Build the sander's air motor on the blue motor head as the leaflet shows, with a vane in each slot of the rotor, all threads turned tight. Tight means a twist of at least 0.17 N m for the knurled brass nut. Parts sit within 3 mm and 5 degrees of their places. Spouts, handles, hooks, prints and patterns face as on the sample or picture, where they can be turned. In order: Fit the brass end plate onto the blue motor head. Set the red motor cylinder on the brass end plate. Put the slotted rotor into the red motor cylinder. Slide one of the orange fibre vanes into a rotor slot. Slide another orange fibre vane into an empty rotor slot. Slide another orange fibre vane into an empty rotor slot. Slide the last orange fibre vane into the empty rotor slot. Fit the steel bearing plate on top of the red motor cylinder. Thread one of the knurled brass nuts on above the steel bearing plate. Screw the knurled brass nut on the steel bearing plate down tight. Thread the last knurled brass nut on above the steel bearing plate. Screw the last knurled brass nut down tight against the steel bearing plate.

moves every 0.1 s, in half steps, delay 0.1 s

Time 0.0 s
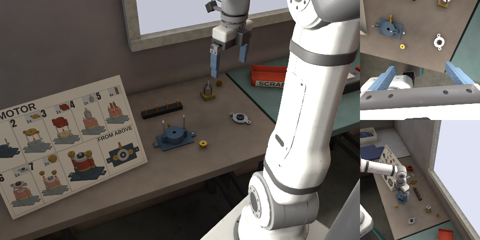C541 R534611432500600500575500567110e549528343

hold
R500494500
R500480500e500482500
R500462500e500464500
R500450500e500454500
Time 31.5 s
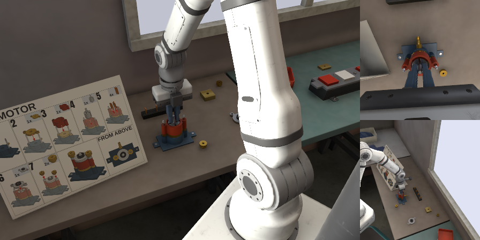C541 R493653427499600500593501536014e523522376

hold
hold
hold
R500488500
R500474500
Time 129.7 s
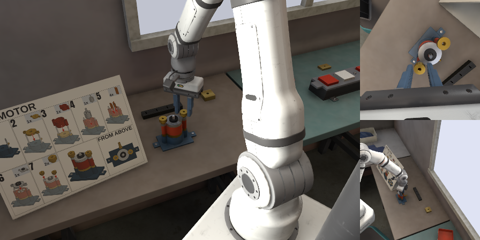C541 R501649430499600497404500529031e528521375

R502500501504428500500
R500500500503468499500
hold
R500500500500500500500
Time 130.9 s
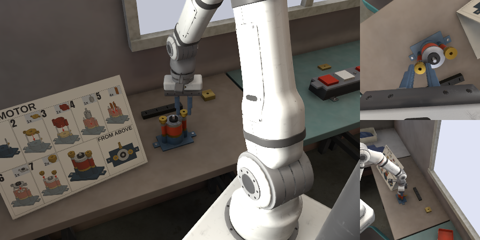C541 R501649430500600500401500513024e528521374

R498500499500618500500
R498500499500616500500
R498500499500616500500
R498500499500618500500
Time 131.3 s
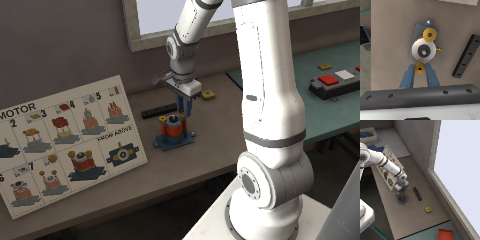C541 R501649430500600500443500582024e528521374

R498500499500618500500
R498500499500618500500
R498500499500618500500
R497500501500618500500
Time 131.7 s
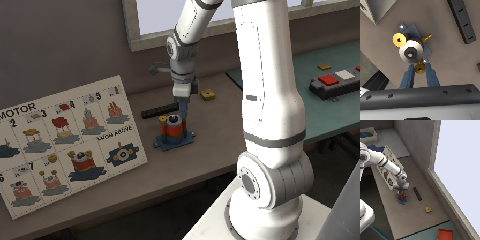C541 R501649430500600500522500597024e528521374

R499500502500616500500
R499500502500616500500
R499500502502618501500
R499500502502618501500
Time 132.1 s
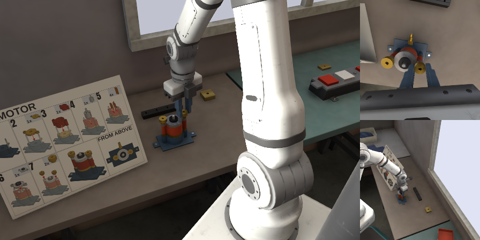C541 R501649430500600499587500550024e528521374

R499500502500618500500
R499500502500616500500
R499500502500616500500
R499500502500618500500
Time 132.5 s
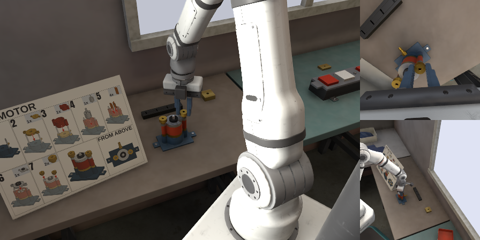C541 R501649430500600500595500469024e528521374

R500500500500618500500
R500500500500618500500
R500500500500618500500
R500500500500618500500
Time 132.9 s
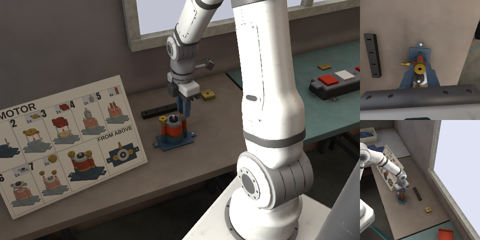C541 R501649430500600500541500409024e528521374

R500500500500616500500
R500500500500616500500
R500500500500618500500
R500500500500610500500
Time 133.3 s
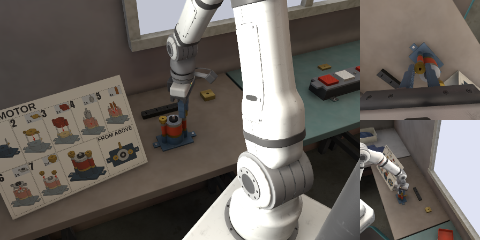C541 R501649430500600500461500408024e528521374

R500500500500572500500
hold
hold
R500500500500500500500
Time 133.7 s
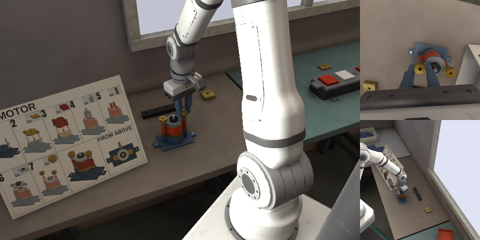C541 R501649430500600500420500440024e528521374

hold
R500500500500500500510
R500500500500494500507
R500500500500482500500
R500500500500446500500
R500500500500408500500
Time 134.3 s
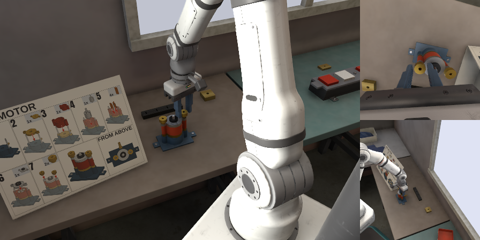C541 R501649430500600500423500436031e528521374

R500500500500388500500
R500500500500384500500
R500500500500382500500
R501500498500382500500
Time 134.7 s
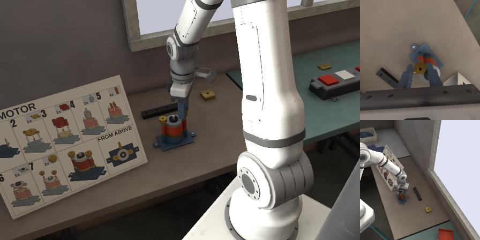C541 R501650430500600500484500401031e527521374

R500500500500382500500
R500498500500382500500
R500498500500382500500
R500500500500384500500
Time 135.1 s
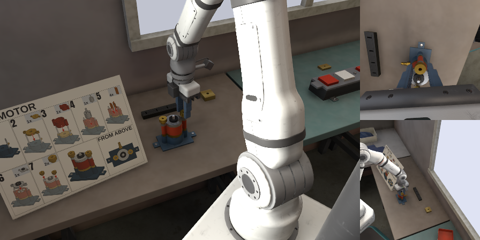C541 R501650430500600500563500422031e528521374

R500500500500384500500
R500500500500382500500
R500500500500382500500
R503500499501384498500
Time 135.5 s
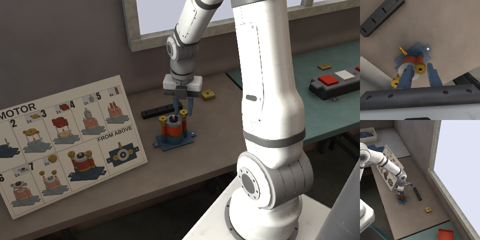C541 R501649430499600500600501493031e528521374

R502500501501384498500
R500500500500382500500
R500500500500382500500
R500500500500382500500
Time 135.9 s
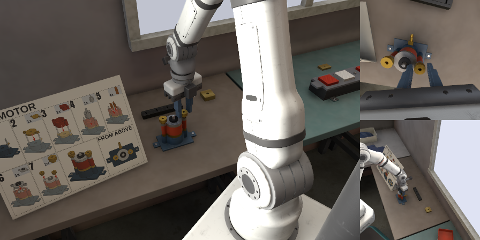C541 R501650430500600500572500569031e527521374

R500498500500382500500
R500498500500384500500
R500500500500384500500
R500500500500382500500
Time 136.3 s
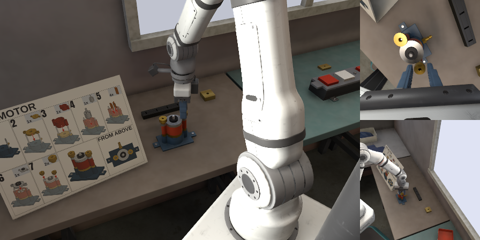C541 R501649430500600500498500600031e528521374

R500500500500382500500
R500500500500384500500
R500500500500384500500
R500500500500382500500
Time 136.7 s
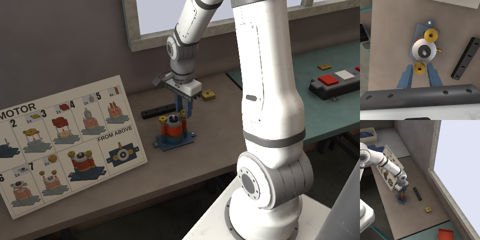C541 R501650430500600500425500566031e527521375

R500500500500382500500
R501500498500390500500
R500498500500428500500
R500498500
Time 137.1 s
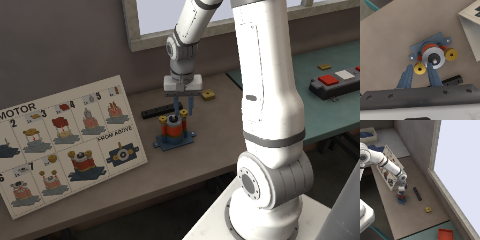C541 R501650430500600500400500490031e527521375

hold
hold
R500500500500506500469
R500500500500518500500
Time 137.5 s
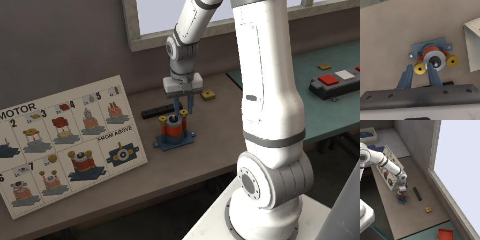C541 R501649430500600500402500478031e527521374

R500500500502554501500
R500500500502592501500
R500500500500614500500
R500500500500618500500
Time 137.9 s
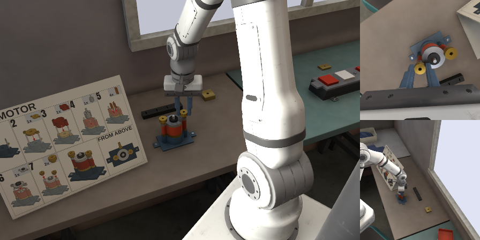C541 R501649430500600500401500513024e528521374

R500500500500618500500
R500500500500616500500
R500500500500616500500
R500500500500618500500
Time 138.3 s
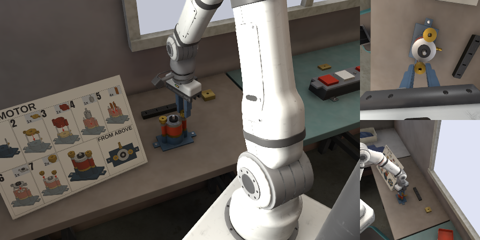C541 R501649430500600500443500582024e527521374

R500500500500618500500
R500500500500618500500
R500500500500618500500
R500500500500618500500
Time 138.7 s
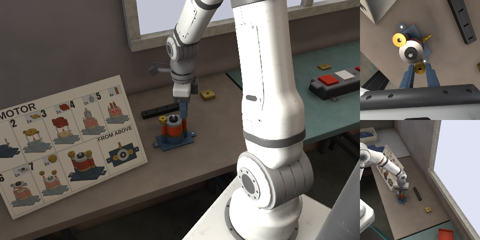C541 R501650430500600500522500598024e527521374

R499500502500616500500
R499500502500616500500
R499500502500618500500
R499500502500618500500
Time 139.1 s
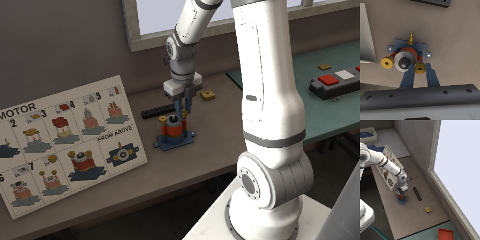C541 R501650430500600499587500550024e527521375

R499500502500618500500
R499500502500618500500
R499500502500618500500
R500500500500616500500
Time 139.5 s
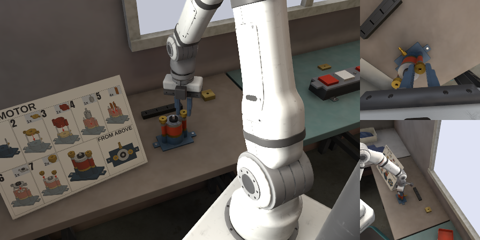C541 R501650430500600499595500469024e527521375

R500500500500616500500
R500500500500618500500
R500500500500618500500
R500500500500618500500
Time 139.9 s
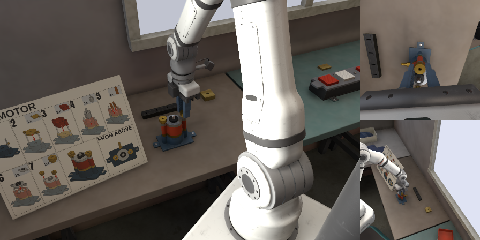C541 R501650430499600500541500409024e528521374

R500500500500616500500
R500500500500616500500
R500500500500618500500
R500500500500610500500
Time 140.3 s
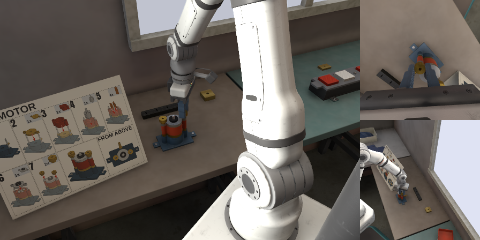C541 R501650430499600500461500408024e528521374

R500500500500572500500
hold
hold
R500500500500500500500
